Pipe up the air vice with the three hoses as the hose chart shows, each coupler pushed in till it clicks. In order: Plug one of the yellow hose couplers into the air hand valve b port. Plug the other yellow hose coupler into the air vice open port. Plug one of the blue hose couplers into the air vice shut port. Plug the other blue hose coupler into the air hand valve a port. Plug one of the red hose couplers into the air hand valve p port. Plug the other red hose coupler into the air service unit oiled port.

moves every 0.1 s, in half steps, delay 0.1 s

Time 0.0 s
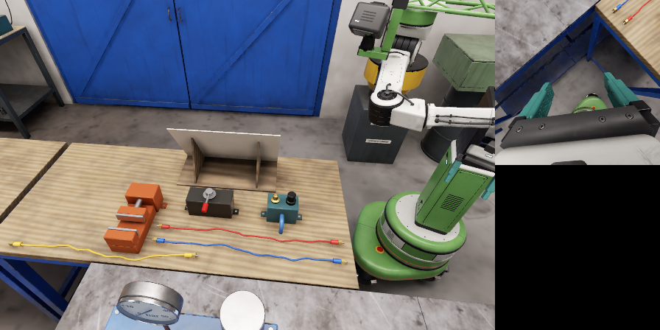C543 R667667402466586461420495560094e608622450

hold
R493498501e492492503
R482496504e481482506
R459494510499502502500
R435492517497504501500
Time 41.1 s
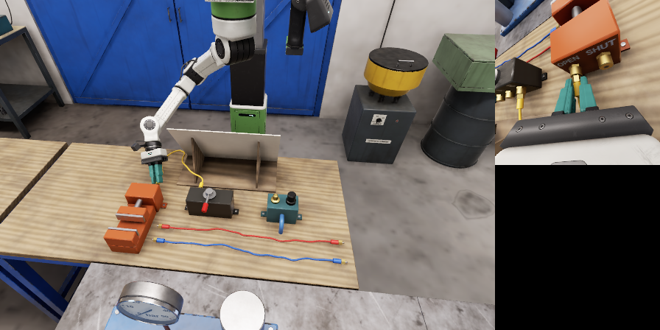C543 R409712451516564425407534510014e441644560

R498500486
R500500496
R501500503
R502498505
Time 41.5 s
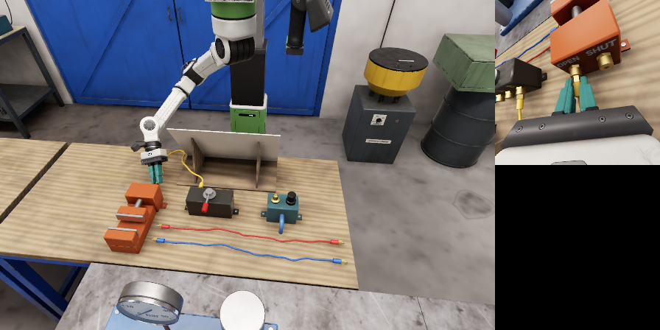C543 R409712451516564425407534510014e442645560

R502498505
R502498505
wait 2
R501498503500498500522
R502498501
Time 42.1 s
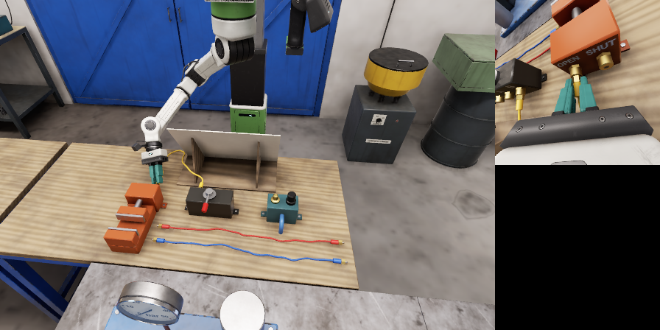C543 R409712451515563424407534510014e444646560

hold
hold
hold
R499500502
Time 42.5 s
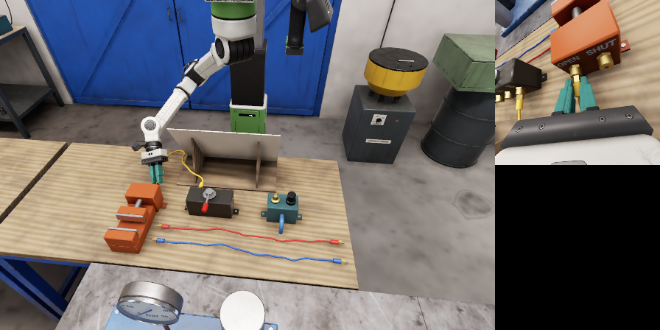C543 R409712451515563424406534510019e443646560

hold
hold
hold
hold
R501488498
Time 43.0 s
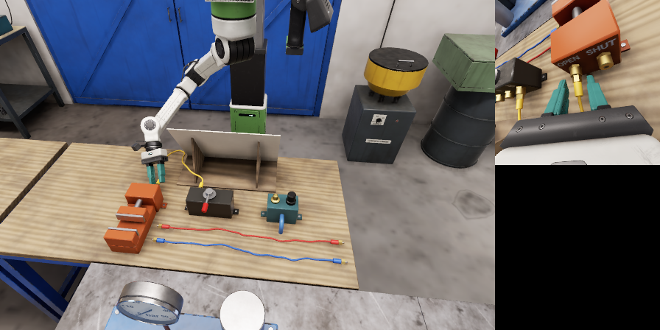C543 R409712451515563424406534509036e443646560

R500476496503500499500
R498458486504502500500
R499442475507504499500
R498426463512506499500
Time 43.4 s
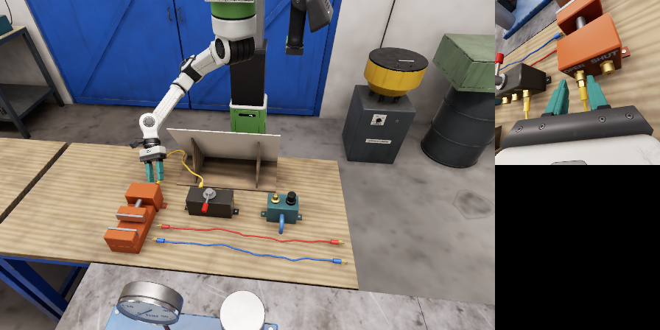C543 R409705449515565425407534511036e440642561

R496418451513506500500e409406476
R496414442515508501500e402392459
R498414438518508500500e400380440
R498414438518508500500
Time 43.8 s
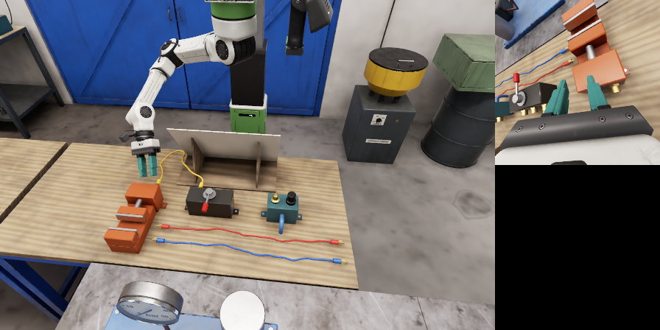C543 R408690440511571431407533518036e422622556

R497418440518510500500
R496428446516514499500
R492442453513516500500
R488466467510522503500
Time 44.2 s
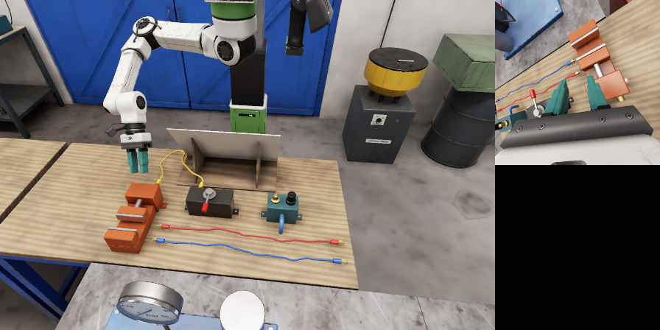C543 R407673427506580440409529529036e406597540

R486486479508528506500
R485504490505532507500
R482516495503534508500
R481522497501536507500
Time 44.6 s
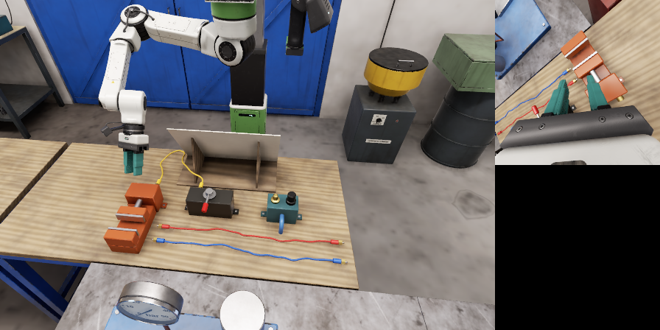C543 R405669422493583445415524547036e401583528

R484522496502538510500
R493526487502538510500
R500530478502538510500
R513536466501536512500
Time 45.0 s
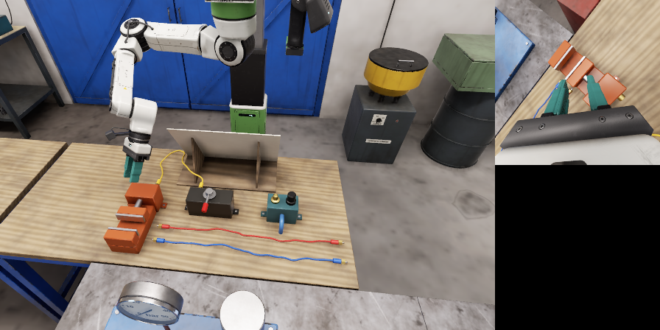C543 R402676420471582451431518571036e400593524

R522542457501536512500
R530546450501536512500
R533546447503538513500
R538548448503538513500
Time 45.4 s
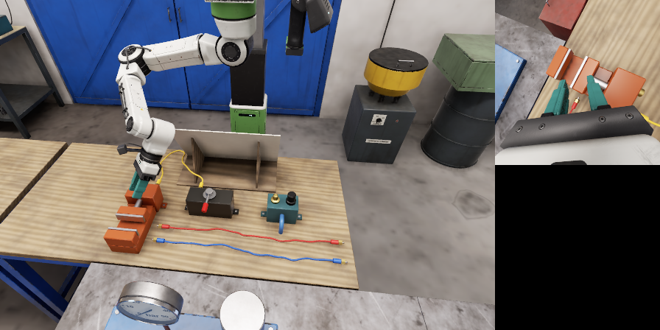C543 R405683412455580459448514584036e398610508

R538548448503536513500
R537548449502536510500e537552375
R539548450502536510500e540528368
R535546457503534513500e546510366
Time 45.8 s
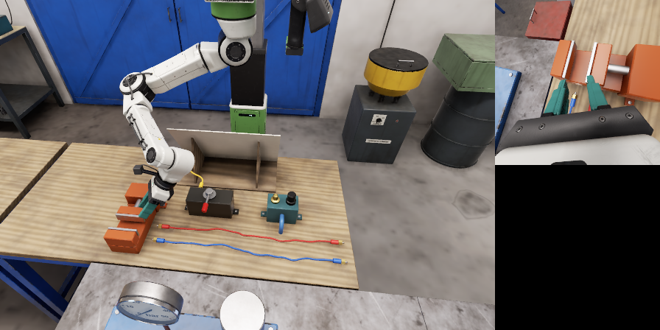C543 R413694399438575477475509596036e404625482

R531544466504534513500e552506376
R523542478507534513500e554506395
R520540488508532511500e555510414
R515538497509526509500e548508432
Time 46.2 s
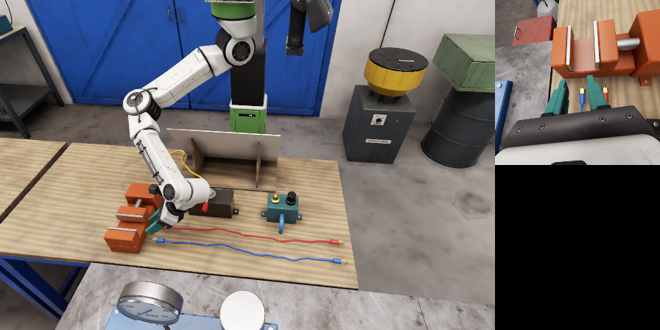C543 R419704393428569497499504600036e414627456

R511536501508520506500e540506448
R504528502504512505500e527500464
R502518501501506503500e517500480
R500510500e510502489
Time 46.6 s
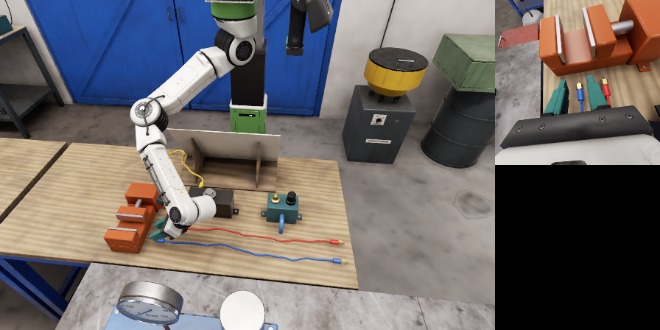C543 R421711392425566509512500599036e423628445

hold
hold
hold
R500506500
R500516500e507498490
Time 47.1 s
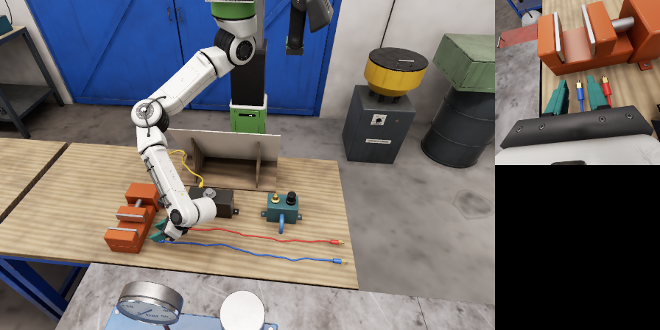C543 R421712392425565509512500599036e424628443

R500526500e514498482
R500532500e516506486
R502532501
R502528501500500500464
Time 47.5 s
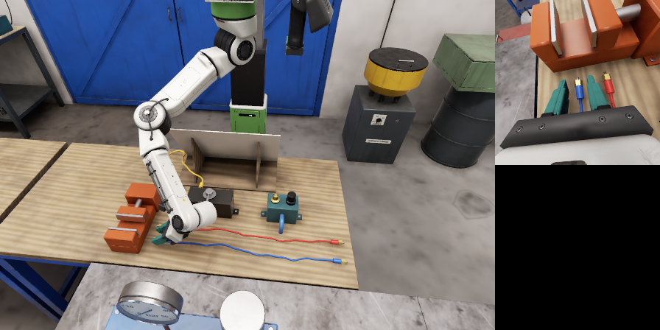C543 R421717392425565509512500599036e426628441

R500518500
R500510500
R500504500
hold
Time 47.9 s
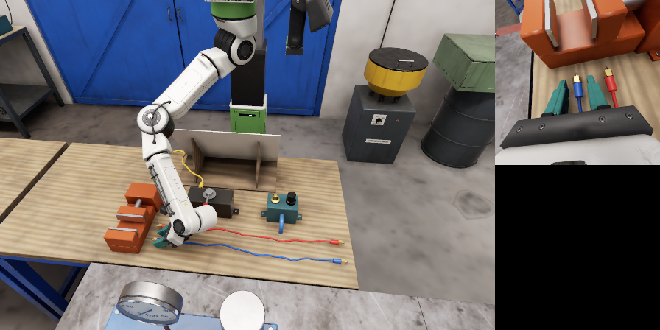C543 R421721392425565509512500599034e428631441

R500500500
hold
hold
hold
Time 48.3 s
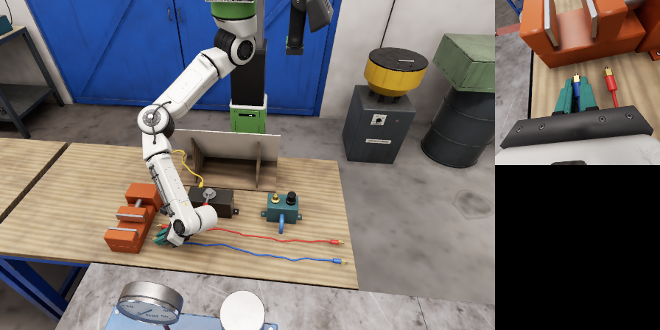C543 R421722392425565509512500599014e428631441

hold
R500488500501498498500
R499476502
R496460503500492496500
R496448503501486494500
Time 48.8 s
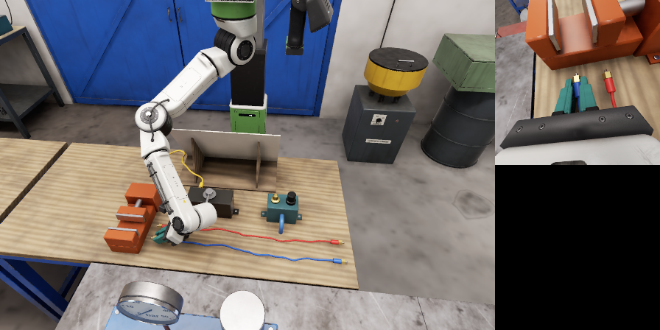C543 R421719392425566509511500599014e427630441

R495436506501478489500
R494432508502472487500
R493430510503470486500
R493432510504468484500
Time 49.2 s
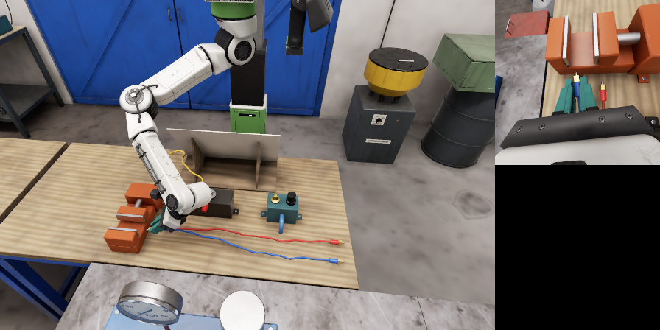C543 R420707393430571498496499600014e417618447

R490438515501466485500
R485444521501464485500
R477454533501464489500
R466466545501464494500
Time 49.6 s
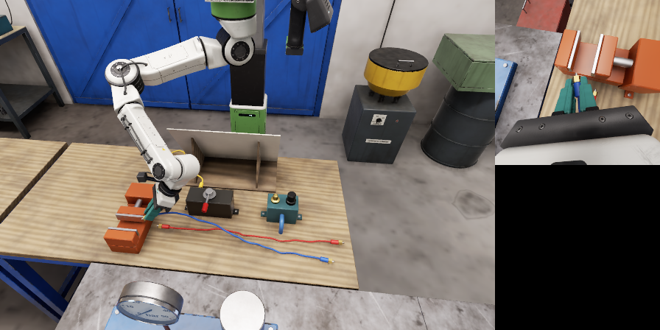C543 R417692397442579480468500595014e406603459

R457478559502464496500
R449486569501462498500
R448490572500462500500
R447490574499462502500e488442606
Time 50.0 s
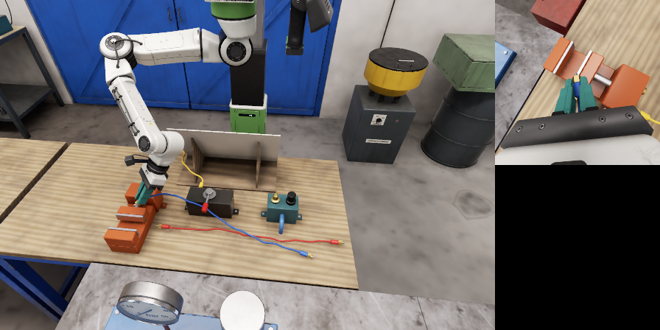C543 R409688408450580468446500584014e398591480

R447490574500462500500e497440606
R449492573498462499500e504458621
R456498574497462501500e510486635
R467504573495462502500e518506633
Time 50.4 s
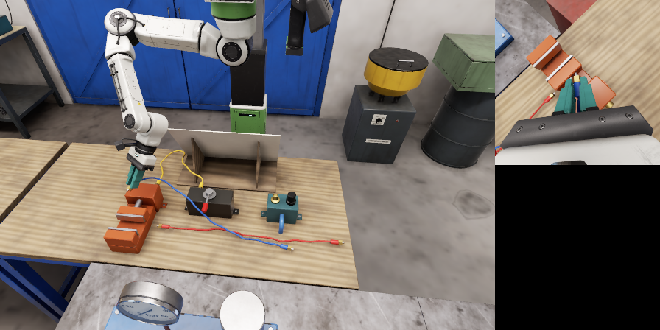C543 R398686424460580455425500566014e397580504

R481516573491464504500e526528630
R496528574487466504500e535548630
R509538574484466505500e546566631
R514544574483466507500e552566618
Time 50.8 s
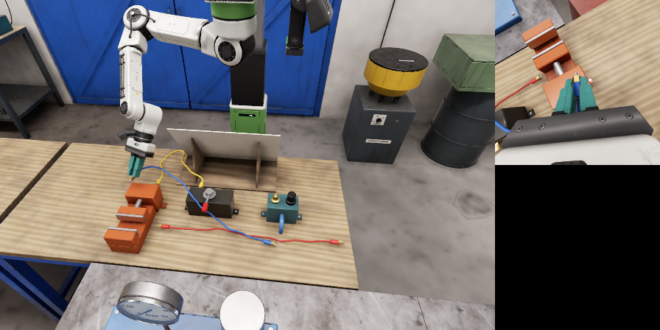C543 R394691442473575439409501541014e402585532

R512546573483468507500
R509546570487468504500
R505546556492472503500
R499550538497478501500e494518486
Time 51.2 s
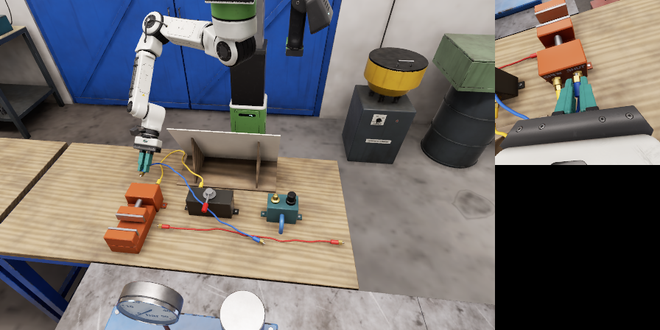C543 R396700457486566427402500519014e412595551

R497546514500486500500e484522469
R495540497500494500500e482522469
R498530490
R498518490
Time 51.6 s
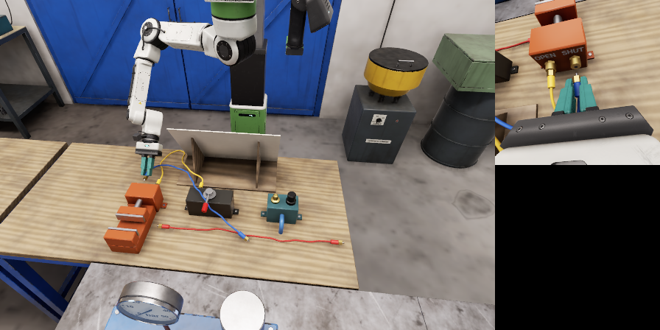C543 R396710459492566425401500510014e410600547

R498508495500500500500
hold
hold
hold
R501498494
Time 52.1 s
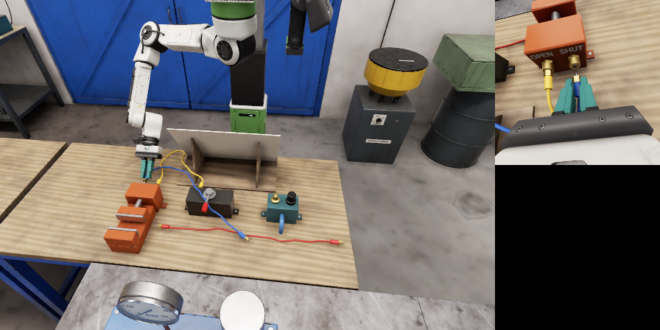C543 R396712458492566425401500510014e409602545

R502498487
R501500485
R499500488
R499500488
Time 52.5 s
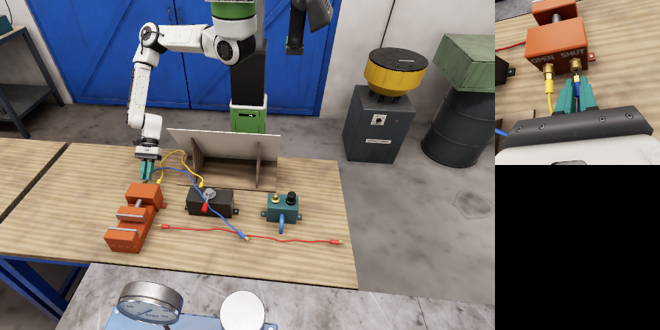C543 R396712456492566425401500510014e409603544

R499498488
R498498486
R498498481
R498498474
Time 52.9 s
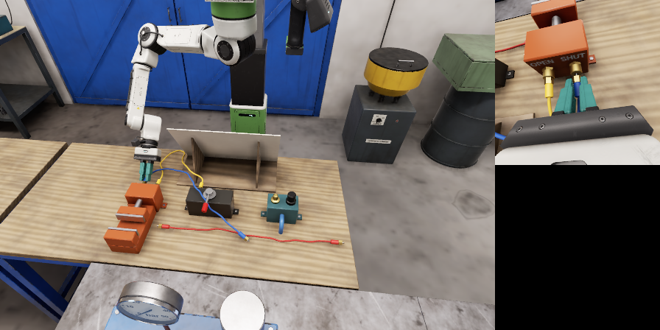C543 R395712454492566425401500510014e408603543

R498500470
R498500468
R498500477
R500498487
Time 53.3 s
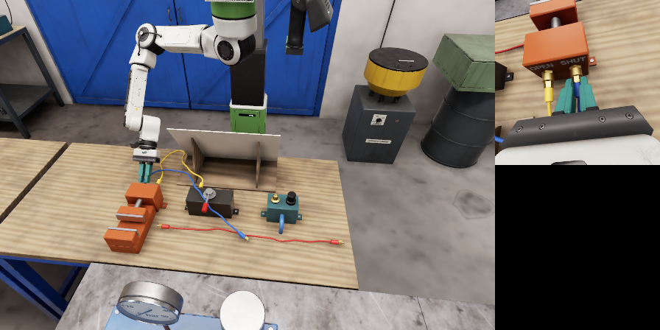C543 R395712452492567427401500510014e406602541

R502498496
R501498503
R502498505
R504498506
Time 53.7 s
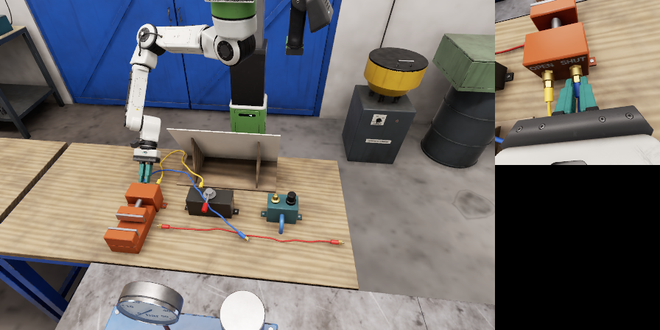C543 R395712452492566425401500510014e407603541

hold
hold
R503498504500498500522
R502498501
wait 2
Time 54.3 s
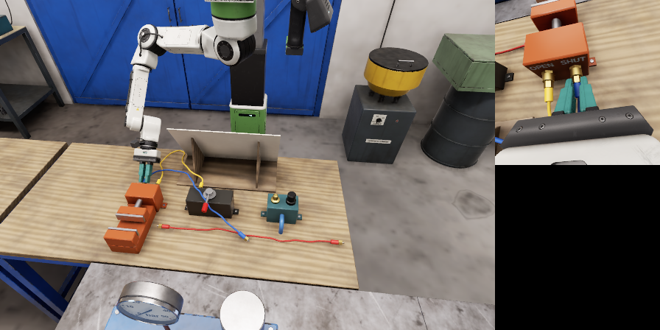C543 R395712452492566425401500510014e407604542

hold
hold
hold
hold
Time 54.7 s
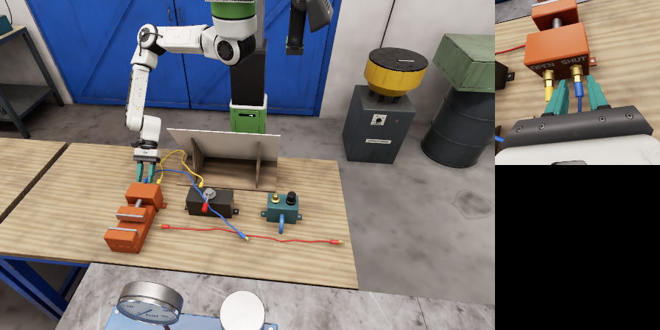C543 R395711452492566425400500510036e407603542

hold
R501490498
R503476495
R510462485503498499500
R521450472505498498500
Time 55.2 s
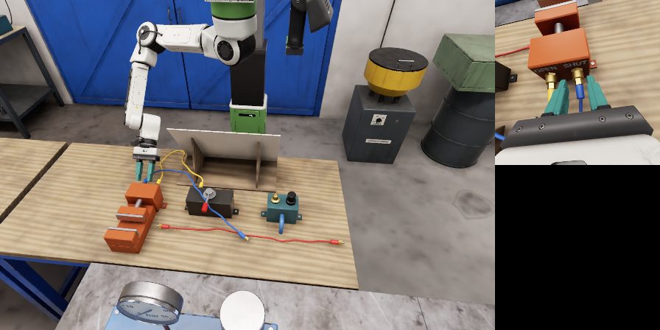C543 R396708451493566425400500510036e407601542

R530438455509496500500
R537432445511494501500
R543432437512494499500
R548434432513494497500
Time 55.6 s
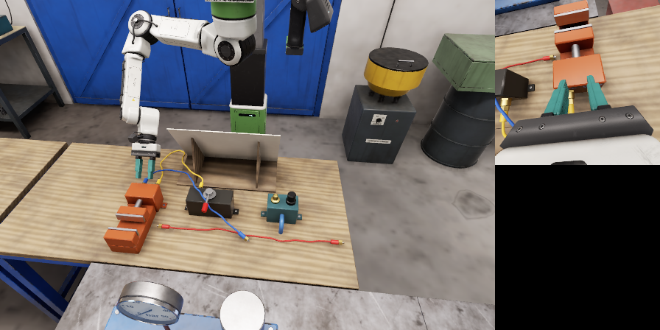C543 R402695442495571430400499506036e404590537

R547434430513494500500
R547434430513492500500e485424410
R546434431513492500500e493414395
R548436432513492500500
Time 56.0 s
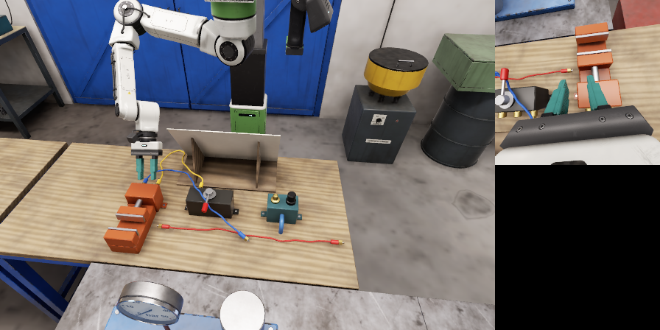C543 R411683429498577436400499502036e400577521

R551448439515492501500e510428397
R556464448517488502500e513446408
R561484459519482503500e510474420
R566502471520478506500e501502436
